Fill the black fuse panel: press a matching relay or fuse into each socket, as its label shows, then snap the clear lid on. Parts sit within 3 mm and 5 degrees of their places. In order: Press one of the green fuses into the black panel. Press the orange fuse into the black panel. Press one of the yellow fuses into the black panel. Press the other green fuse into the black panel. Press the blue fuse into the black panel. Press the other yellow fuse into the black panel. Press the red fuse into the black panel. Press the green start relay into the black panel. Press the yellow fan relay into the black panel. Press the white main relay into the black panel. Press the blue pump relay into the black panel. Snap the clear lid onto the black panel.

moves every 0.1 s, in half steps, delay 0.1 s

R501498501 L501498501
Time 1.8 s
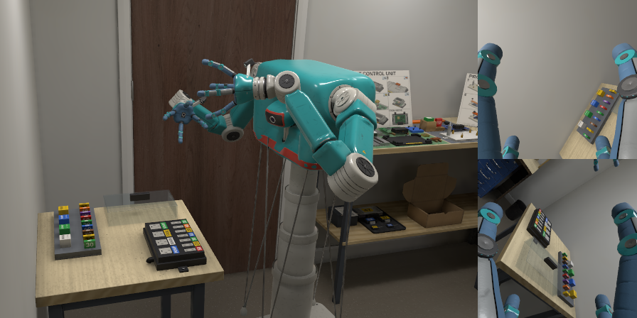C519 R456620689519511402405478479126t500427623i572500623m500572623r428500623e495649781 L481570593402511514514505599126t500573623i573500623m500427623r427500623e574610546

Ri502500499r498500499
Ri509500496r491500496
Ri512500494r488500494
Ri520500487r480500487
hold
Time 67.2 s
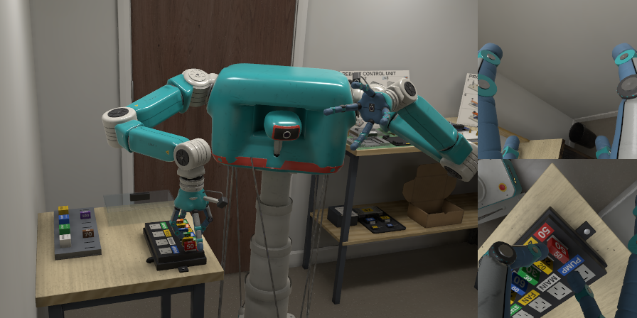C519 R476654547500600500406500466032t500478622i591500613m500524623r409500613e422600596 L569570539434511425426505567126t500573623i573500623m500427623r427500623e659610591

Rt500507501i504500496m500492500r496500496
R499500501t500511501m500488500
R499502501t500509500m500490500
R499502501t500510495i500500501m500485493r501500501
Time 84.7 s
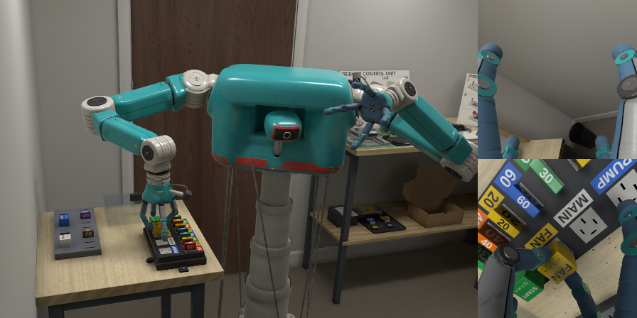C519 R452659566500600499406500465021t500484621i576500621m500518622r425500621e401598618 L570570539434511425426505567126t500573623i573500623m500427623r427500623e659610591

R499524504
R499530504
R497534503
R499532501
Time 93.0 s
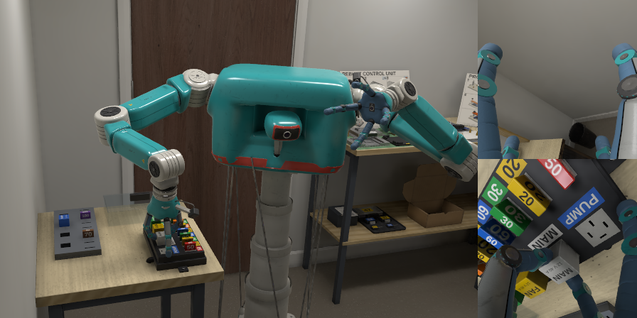C519 R456661556493598517406499466020t500485621i576500621m500519622r425500621e414601603 L570570540434510425426505567126t500573623i573500623m500427623r427500623e659610591

hold
R497532503
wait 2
R497516503
R497502503t500524484m500463474
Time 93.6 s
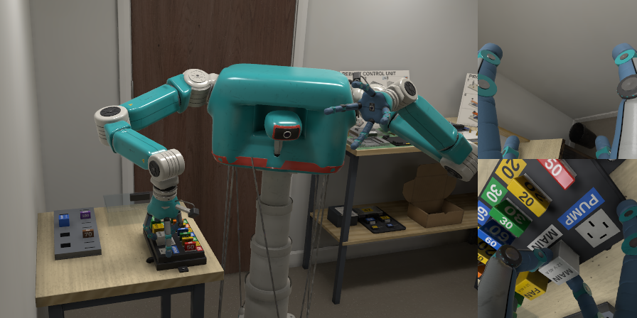C519 R456661556494599516406499466020t500485621i576500621m500519622r425500621e414602603 L570570540434510425426505567126t500573623i573500623m500427623r427500623e659610591

R497500503t500509496m500485494
R499500504t500500499m500501500
R499500504t500499500m500502500
R496494504t500502499m500499499
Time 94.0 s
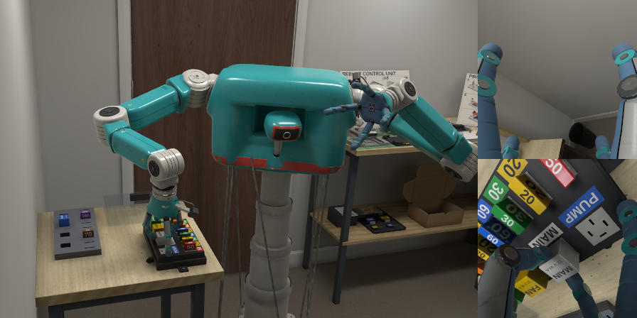C519 R456660556494598517406500466024t500483622i576500621m500521623r425500621e414601603 L569570539434511425426505567126t500573623i573500623m500427623r427500623e659610591

R489470506t500501499m500499499
R476448511t500497500i501500499m500503500r499500499
R443450521t500497499m500503500
R417470532t500495501i509500495m500504501r492500496
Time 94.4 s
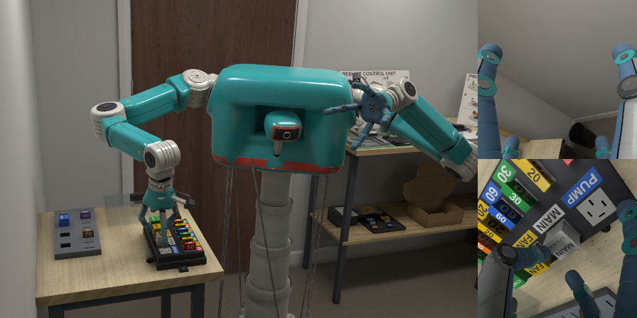C519 R452654558493598518406500466028t500481622i576500621m500522622r424500621e412598605 L569570539434511425426505567126t500573623i573500623m500427623r427500623e659610591

R401486537t500496501i511500494r485500492e444470565
R400494539t500497501i514500492m500502501
R401496537t500498501r491500494
R401498537t500498500i508500494m500501500r493500494
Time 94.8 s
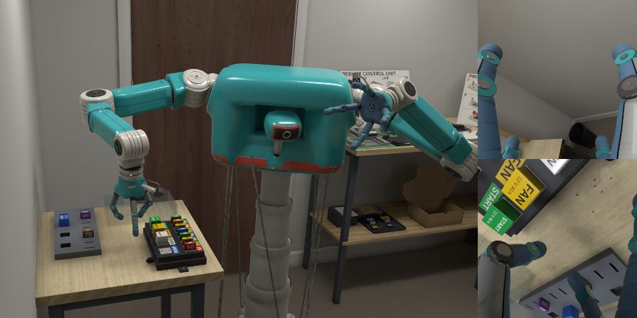C519 R431651565493598518406500466035t500476623i590500614m500525623r411500614e400592617 L569570539434511425426505567126t500573623i573500623m500427623r427500623e659610591

R398498538500502500500t500499500i505500496r494500495
R400498539t500499500
R400498539
R398498538
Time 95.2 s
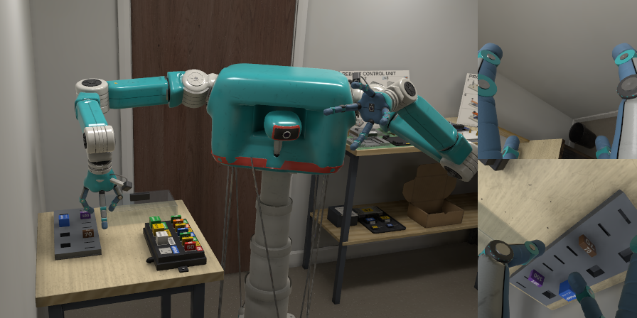C519 R409651573494598518406500466037t500475623i596500609m500525623r405500609e393587631 L569570539434511426426505567126t500573623i573500623m500427623r427500623e659610591

R401498537
R404502537
R421510531
R442518523
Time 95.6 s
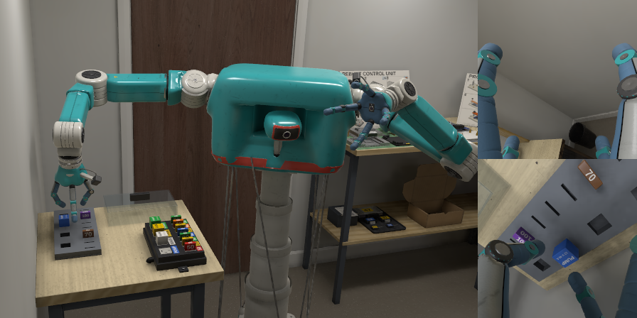C519 R388652581494598518406500466037t500474623i596500609m500525623r404500609e390583641 L569570539434511425426505567126t500573623i573500623m500427623r427500623e659610591

R471512511
R492502503
hold
R501498501
R501500501
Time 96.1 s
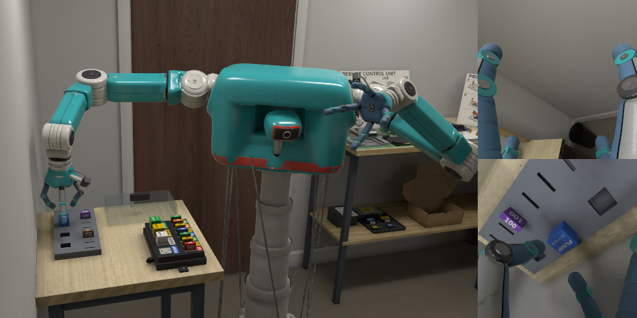C519 R382654583493598518406500466037t500474623i596500609m500525623r404500609e389583643 L569570539434511425426505567126t500573623i573500623m500427623r427500623e659610591

R500512500
R500526500
R500534500
R500534500e502512489
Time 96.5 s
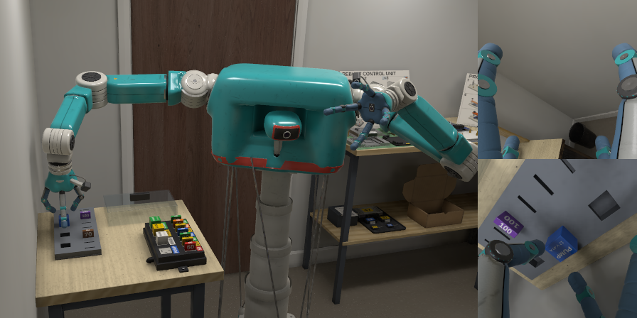C519 R382659583493598518406500466037t500474623i596500609m500525623r404500609e389585643 L569570539434511425426505567126t500573623i573500623m500427623r427500623e659610591

R501526501
R501516501t500504500m500496500
R500510503t500511500m500489500
Rt500504499m500493498
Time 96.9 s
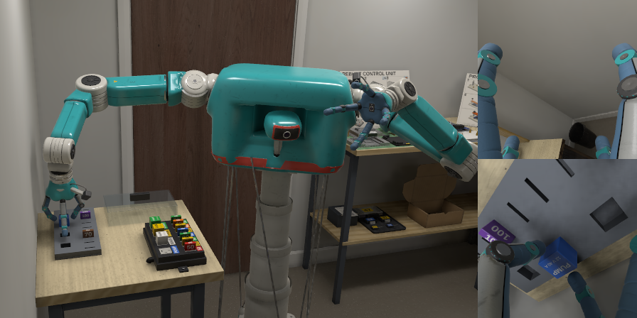C519 R382664583493598518406500466033t500477623i596500609m500524623r404500609e390587641 L569570539434511425426505567126t500573623i573500623m500427623r427500623e659610591

Rt500502500m500498500
Rt500505498m500493497
Rt500513495i497500502m500484493r503500503
Rt500518490i495500505m500476486r505500504
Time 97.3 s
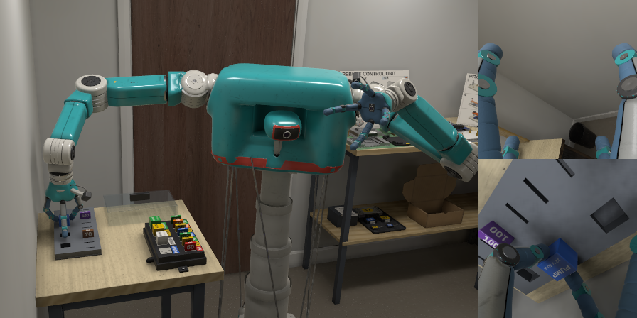C519 R382665583493598518406500466024t500481623i596500609m500519623r404500609e390587641 L569570539434511425426505567126t500573623i573500623m500427623r427500623e659610591

R500492500i495500504m500475486r505500504
R501468501i495500504r505500504
R507444498t500516492i495500504m500475486r505500504
R528432487i494500504r506500504
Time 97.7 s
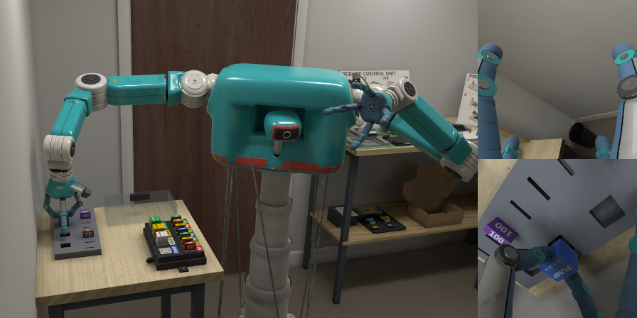C519 R382662583493598518406500466022t500483622i591500613m500518622r409500613e390586642 L569570539434511425426505567126t500573623i573500623m500427623r427500623e659610591

R553436475i494500504r506500504
R573456464t500516491i494500504r506500504
R586480459t500517491i494500503m500476486r506500503
R590492457
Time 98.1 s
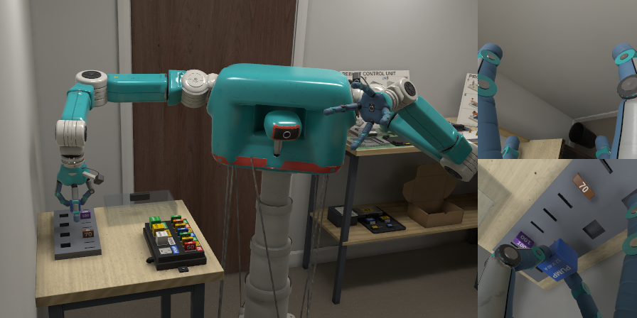C519 R392650578493598518406500466022t500482622i584500618m500518622r416500618e390583639 L569570539434511425426505567126t500573623i573500623m500427623r427500623e659610591

R588496456
R588498456i496500502r504500502
R590498457
R590498457e532516438
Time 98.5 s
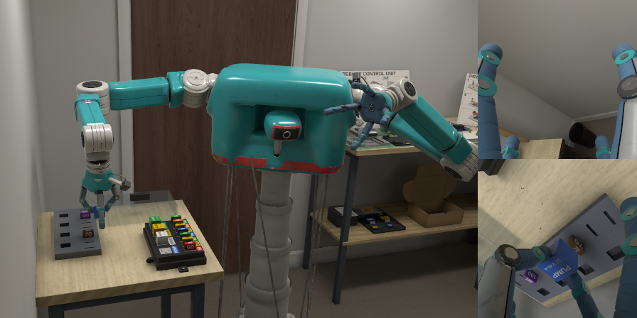C519 R412649568493598518406500467022t500482622i579500620m500518622r421500620e394588628 L569570539434511425425505567126t500573623i573500623m500427623r427500623e659610591

R590498457
R590498457
R590498457
R588498456
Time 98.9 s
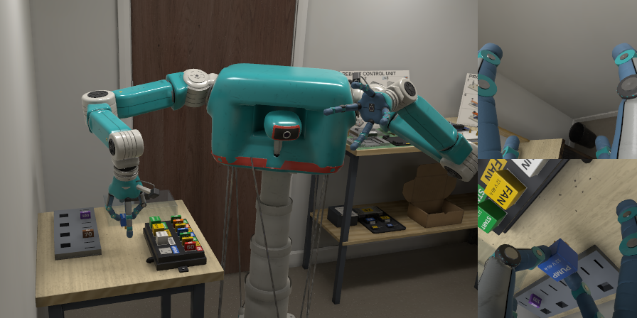C519 R434650557494598518406500467022t500482622i576500622m500518622r424500622e403592614 L569570539434511425425505566126t500573623i573500623m500427623r427500623e659610591

R588498456500498500500
R589502459
R583510462
R560524473
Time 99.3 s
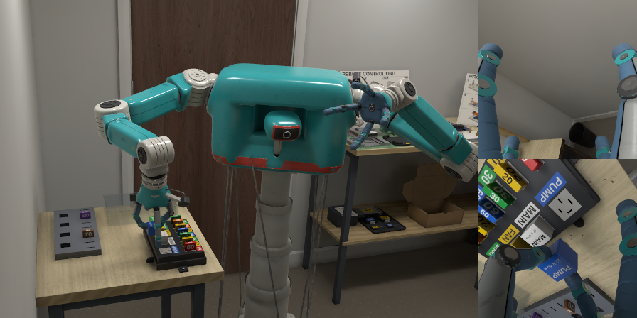C519 R451650549493598518406500466022t500482622i576500622m500518622r424500622e415596600 L569570539434511425425505566126t500573623i573500623m500427623r427500623e659610591

R532530486
R511520497
hold
R501498501
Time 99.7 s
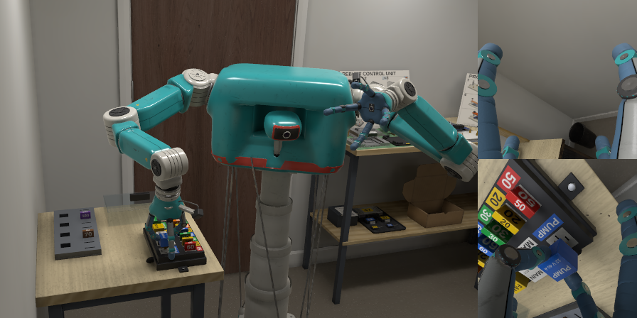C519 R460656545493598518406500466022t500482622i576500622m500518622r424500622e423599595 L569570539434511425426505567126t500573623i573500623m500427623r427500623e659610591

hold
Rt500520488m500472482
R500502503t500530478i501500499m500461467r499500500
R501506501t500532475m500458462
R501508501i499500500m500458461r501500500
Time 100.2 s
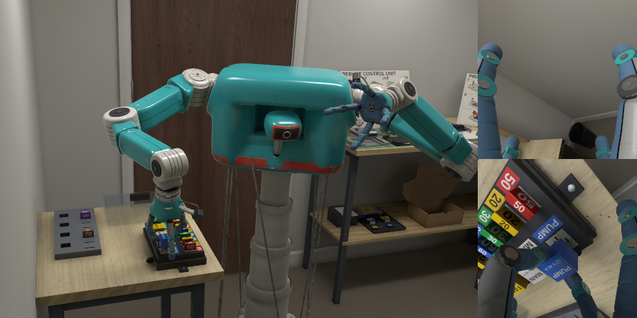C519 R460656545493598518406500466021t500483622i576500622m500518622r423500622e423599595 L569570539434511425426505567126t500573623i573500623m500427623r427500623e659610591

R501508501r501500500
R499508501
R499508501
hold
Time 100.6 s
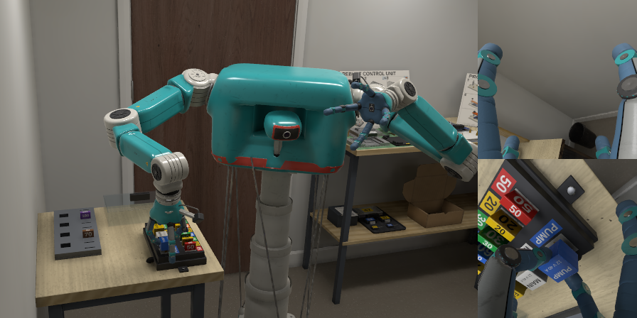C519 R460658545494598518406500466021t500484621i576500622m500518622r424500622e423600595 L569570539434511425426505567126t500573623i573500623m500427623r427500623e659610591

hold
hold
R500508503
R500514503e500500500
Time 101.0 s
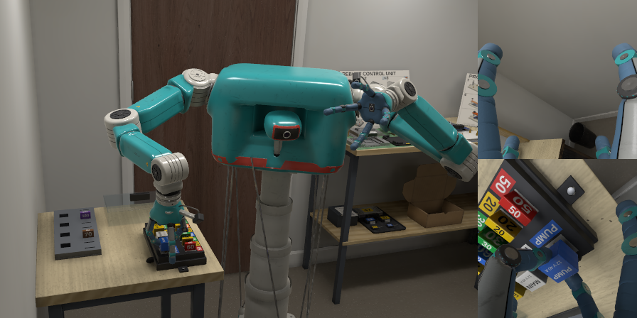C519 R460659545493598518406500466021t500484621i575500622m500518622r424500622e424601595 L569570539434511425426505567126t500573623i573500623m500427623r427500623e659610591

R499518504
R499520504t500529477r501500500
R499526504
R499530504
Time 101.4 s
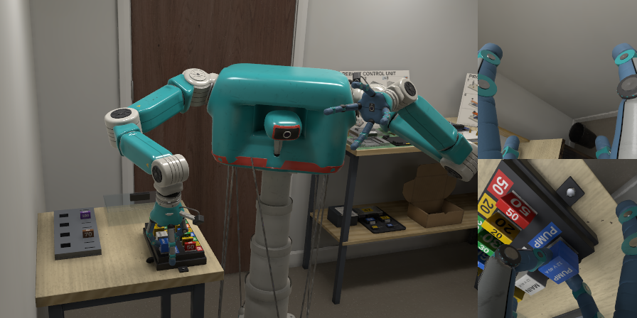C519 R460660545493598517406500466020t500485621i575500622m500519622r425500622e424600595 L570570540434510425426505567126t500573623i573500623m500427623r427500623e659610591

R497532506
R499530504
R499530504
hold
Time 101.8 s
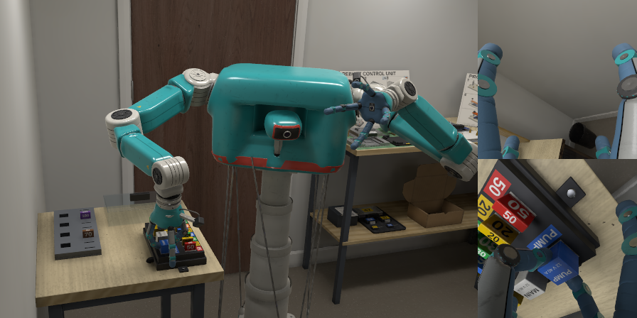C519 R460661545493598517406499466020t500484620i575500622m500518621r425500622e424601595 L570570540434510425426505567126t500573623i573500623m500427623r427500623e659610591

hold
R496512504
R496496504t500523485m500464475
R499494504t500509496m500486494
R499494504t500500499m500501500
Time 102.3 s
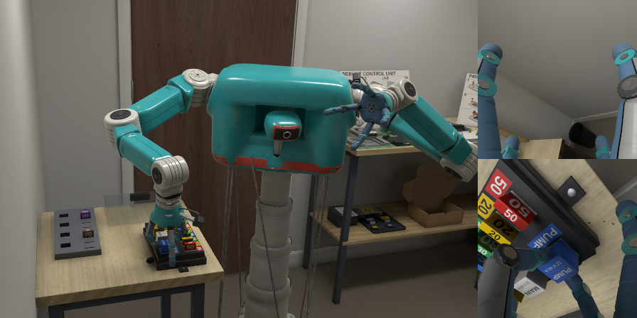C519 R460661545493598518406500466021t500484621i575500622m500518622r425500622e423601596 L569570539434511426426505567126t500573623i573500623m500427623r427500623e659610591

Rt500500499
R499492504t500502499m500498499
R499478504t500501499m500499499
R499460504500496500500t500499499i501500499m500501499r499500499
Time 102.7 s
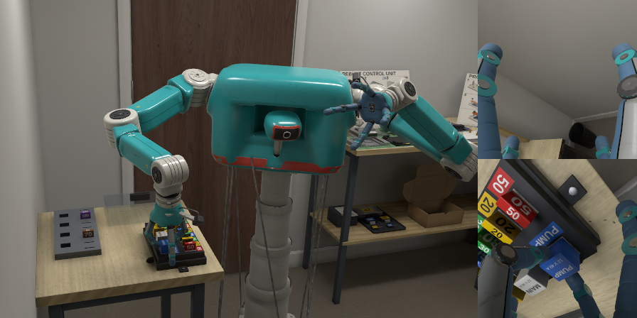C519 R460660545493598518406500466025t500482621i575500622m500521622r425500622e423601596 L569570539434511425426505567126t500573623i573500623m500427623r427500623e659610591

R495446514499484499500
R487444529498470496500t500497501i508500496m500502501r492500496
R480454546497462494500t500496502i513500493m500503501r488500494
R476470559497462494500t500496502i515500491m500503501r485500491
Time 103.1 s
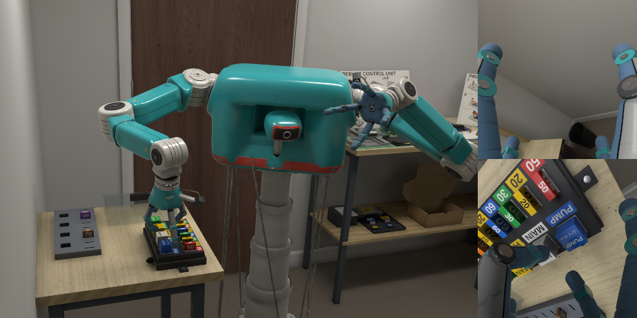C519 R458649549493598516412501452028t500480621i580500619m500522622r421500619e419596598 L569570539434511425426505567126t500573623i573500623m500427623r427500623e659610591

R474486568498462496500t500497502i512500492m500502501
R472494569500462494500t500502501i509500493m500498501r490500493
R471496568500462494500m500497501r493500495
R471496568498462496500t500505500m500496500
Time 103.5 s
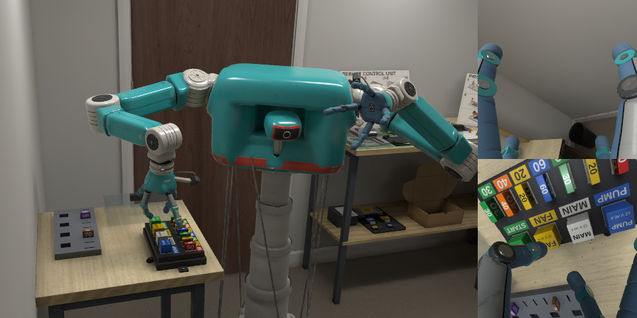C519 R452647563492599512430503429031t500478623i594500610m500523623r406500610e407594608 L569570539434511426426505567126t500573623i573500623m500427623r427500623e659610591

R472498569498462496500t500501500m500499500
R472498569500464494500t500509496i499500501m500486494r501500501e459476563
R472498569500464494500t500501500i501500500m500497500r501500500
R471498568498462496500t500507497i499500501m500489495r501500501
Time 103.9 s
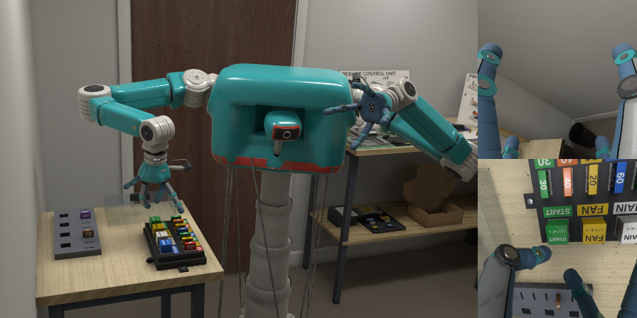C519 R445647578493599508453504412017t500485621i595500609m500515621r404500609e398590621 L569570539434511426426505567126t500573623i573500623m500427623r427500623e659610591

R472498567498462496500t500497502i501500500m500504502r499500499
R471498568498462496500m500504502
R471498568498464496500
R472496567500464494500
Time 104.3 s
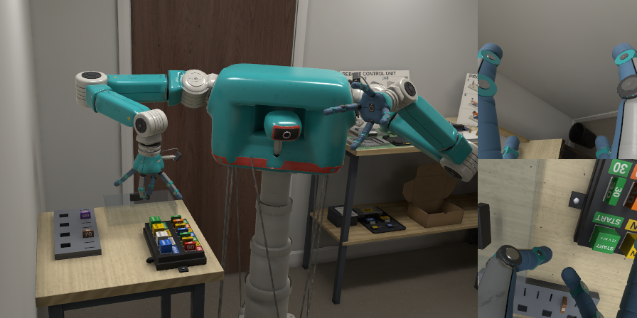C519 R439647592494600505480503402020t500483623i596500608m500516622r405500610e391583637 L569570539434511426426505567126t500573623i573500623m500427623r427500623e659610591

R474498568498462493500
R473498565497464494500
R480498549498472496500
R487498532500482497500
